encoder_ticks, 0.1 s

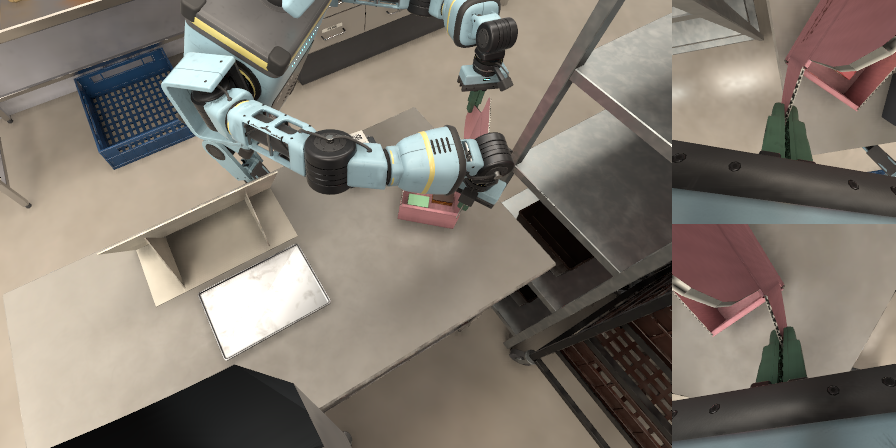R joints 125 22 -105 53 110 -84 -50, 654 -199 192, -1 10 -99, 98 -18 -3, 2. L joints 108 21 -71 73 81 -99 -11, 601 119 192, 3 -9 -100, -88 -48 2, 2. Torso joints 424. Base. Camera 570 -764 1010, -20 43 -88, 93 38 -2
3473,2296,852,2656,3296,1087,1483,2,3279,2291,1240,2882,2972,925,1922,2,424,0,0,2048

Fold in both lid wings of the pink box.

3485,2316,845,2715,3288,1103,1626,0,3271,2297,1246,2915,2960,923,2053,0,424,0,0,2048
